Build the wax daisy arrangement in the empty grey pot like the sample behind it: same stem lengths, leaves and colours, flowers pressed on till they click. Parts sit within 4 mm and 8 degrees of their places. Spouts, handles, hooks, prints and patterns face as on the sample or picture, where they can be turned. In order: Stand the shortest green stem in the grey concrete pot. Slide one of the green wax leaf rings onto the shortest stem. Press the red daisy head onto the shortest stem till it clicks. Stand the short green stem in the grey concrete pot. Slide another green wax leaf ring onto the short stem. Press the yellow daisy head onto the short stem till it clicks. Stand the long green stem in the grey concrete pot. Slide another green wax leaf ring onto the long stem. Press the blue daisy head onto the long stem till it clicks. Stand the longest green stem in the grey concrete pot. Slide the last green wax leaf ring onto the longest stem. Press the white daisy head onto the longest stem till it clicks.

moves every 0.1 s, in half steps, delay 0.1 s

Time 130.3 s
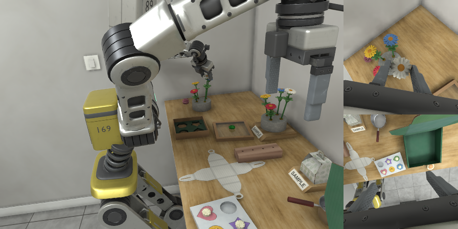C526 R548548348500600500515500401110e482523352 L541606574528582551570519431045e462570580

L499514503
L498512501
L498512501
L499512503
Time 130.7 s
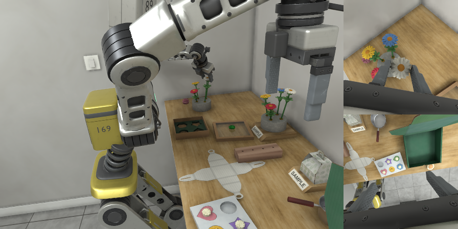C526 R548548348500600500515500401110e482523352 L541609575528582551570519431045e462571580

L499510503
L499510503
hold
hold
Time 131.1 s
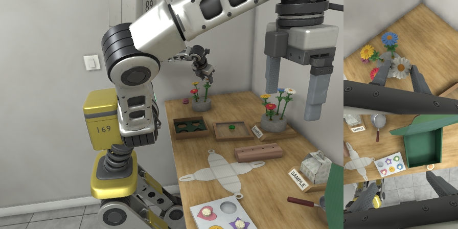C526 R548548348500600500515500401110e482523352 L541611576528582551570519431045e461572580

hold
L500504500500500500511
hold
L500500500
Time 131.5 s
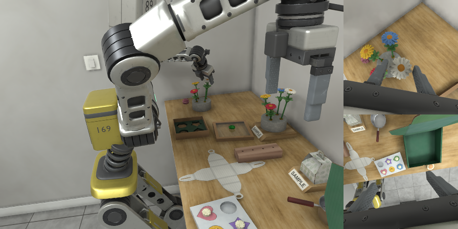C526 R548548348500600500515500401110e482523352 L540611576528582551570519431056e461572580

hold
L502492499
L504484498
L505478497
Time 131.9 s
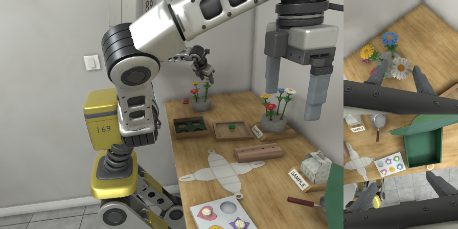C526 R548548348500600500515500401110e482523352 L541609575528582551570519431056e462571580

L505476497
L504480500
hold
L500498500
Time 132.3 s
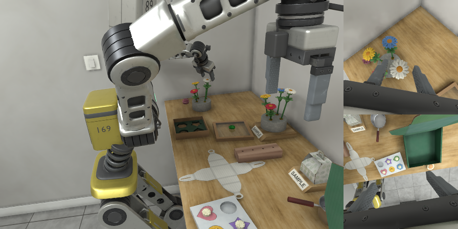C526 R548548348500600500515500401110e482523352 L542606575528582551570519431056e463570580

hold
L500500500500502500460
L500500500500502500460
L500500500499500498462
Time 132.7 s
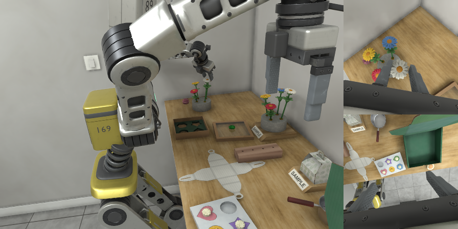C526 R548548348500600500515500401110e482523352 L542605575528582551570519431016e463570580

hold
hold
hold
L500504500
L499510503
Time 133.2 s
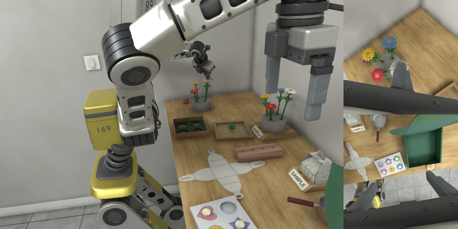C526 R548548348500600500515500401110e482523352 L542606575529582550570518431000e462570580

L500516504
L500518504
L501526506499500503500
L500532509
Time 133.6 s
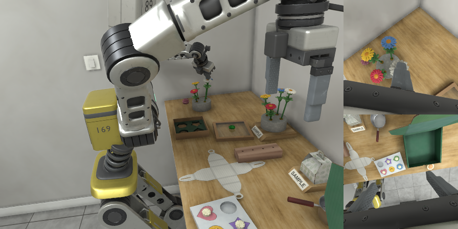C526 R548549347500600500515500401110e482523352 L542606575530581551570518431000e462571580

L498534510
hold
hold
L496516506e504496498
L498496496496498506540e504482498
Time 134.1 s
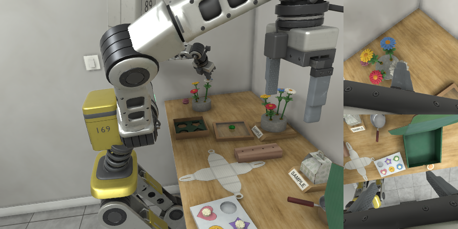C526 R548549347500600500515500401110e482523352 L542607575530580551570518431000e462571580

L500468473492498502540
L498440443488498499540
L492438414484500499540
L490452402479500499540
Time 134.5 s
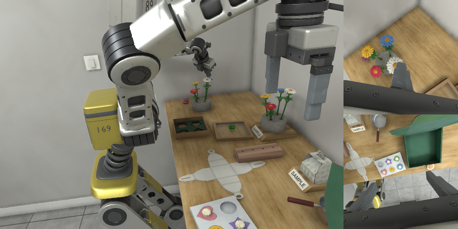C526 R548548348500600500515500401110e482522352 L542598567529584546570514430000e467564578

L487466396479500498540
L487476396479500498528
L489486418484498499500
L493494447489498501500
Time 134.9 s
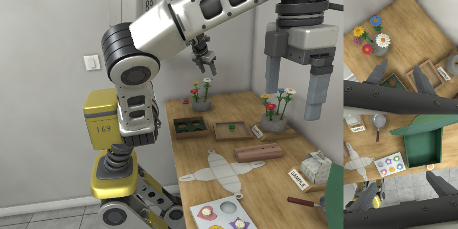C526 R548548348500600500515500401110e482522352 L539591545530589533570502429062e473558575

L498500474494500501500e505484493
Le499492498
L500500500
hold
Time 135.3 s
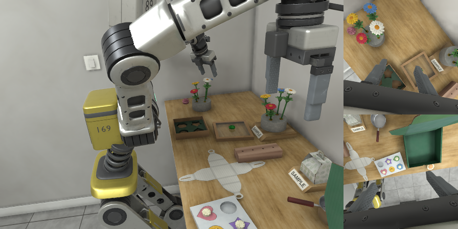C526 R548548348500600500515500401110e482522352 L539591540530591530571500429062e474556575

L500500500
hold
hold
hold
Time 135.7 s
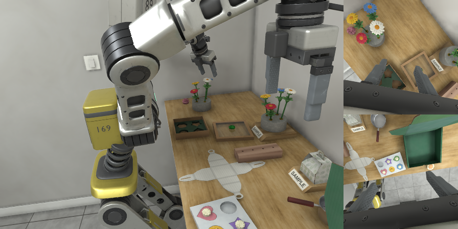C526 R548548348500600500515500401110e482522352 L539591540530591530571500429062e474556575

hold
hold
hold
hold
